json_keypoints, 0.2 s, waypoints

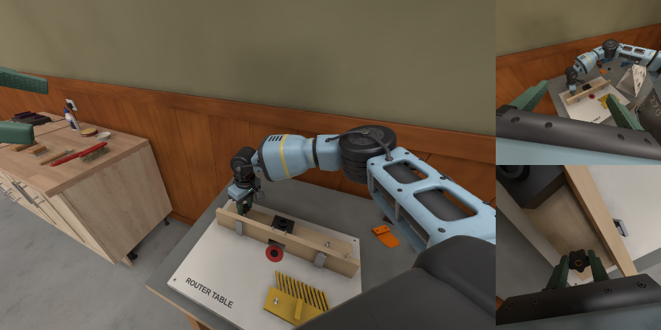R 540 -179 76, 0 0 -100, -42 91 0, 36. L 401 140 526, 25 -88 -40, -96 -17 -21, 110. Base. Camera 105 -30 593, 77 -28 -57, -34 -94 0
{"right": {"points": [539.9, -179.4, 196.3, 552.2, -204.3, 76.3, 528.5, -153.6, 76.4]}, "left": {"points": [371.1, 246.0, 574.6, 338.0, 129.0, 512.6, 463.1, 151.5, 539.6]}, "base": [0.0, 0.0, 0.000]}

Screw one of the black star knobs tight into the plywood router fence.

{"right": {"points": [540.2, -180.6, 193.1, 550.2, -200.9, 73.1, 530.9, -159.6, 73.2]}, "base": [0.1, -0.1, 0.000]}
